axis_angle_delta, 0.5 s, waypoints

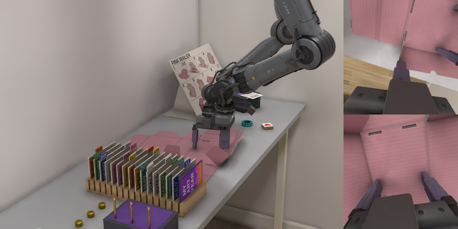R 241 14 798, 0 26 -97, 100 -1 0, 94. L 149 131 869, -1 1 -100, 0 -100 -1, 0. Base. Camera -181 1647 1552, 31 -89 -34, -95 -32 -3

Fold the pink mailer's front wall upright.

right position: -0.4 0.0 -0.9; rotation: -0.26 -0.22 0.94 0.5; gripper: 9.4
left position: 4.1 0.2 -1.4; rotation: -0.90 -0.41 -0.14 0.6
base: 0.0 0.0 0.0
